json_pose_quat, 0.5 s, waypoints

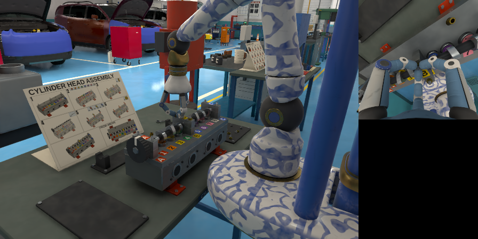R 405 -5 177, 0 0 -100, -88 -48 0, 7, tips 0 -11 132, 11 5 132, -10 6 132. Base. Camera -86 712 507, 52 -77 -37, -82 -57 2
{"arm": {"position": [0.405, -0.005, 0.177], "rotation": [0.001, 0.859, -0.512, 0.000], "gripper": 0.007, "thumb": [0.000, -0.011, 0.132], "index": [0.011, 0.005, 0.132], "middle": [-0.010, 0.006, 0.132]}, "base": [0.000, 0.000, 0.000]}

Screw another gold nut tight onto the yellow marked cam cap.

{"arm": {"position": [0.404, -0.005, 0.181], "rotation": [0.001, 0.854, -0.520, 0.000], "gripper": 0.000, "thumb": [0.000, -0.009, 0.130], "index": [0.006, 0.004, 0.129], "middle": [-0.006, 0.003, 0.129]}}
